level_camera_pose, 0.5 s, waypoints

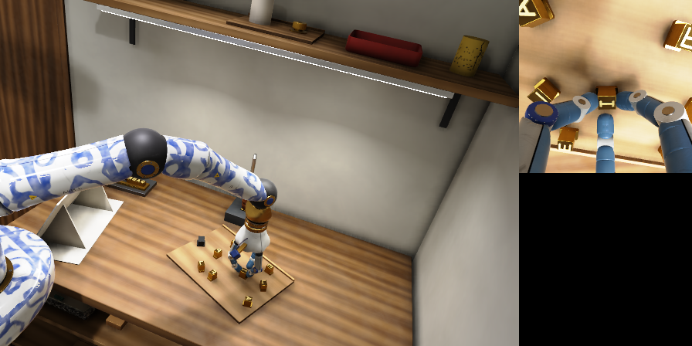R 93 768 797, 0 100 0, -51 0 86, 18, tips 0 -16 147, 16 10 147, -13 7 146. Base. Camera 801, 8 50 86, 99 -17 0
R523692449500600500449500586018t500500500i500500500m500500500 B500500500

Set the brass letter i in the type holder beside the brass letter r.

R523690449500600500449500586000t500505498i495495497m504498498
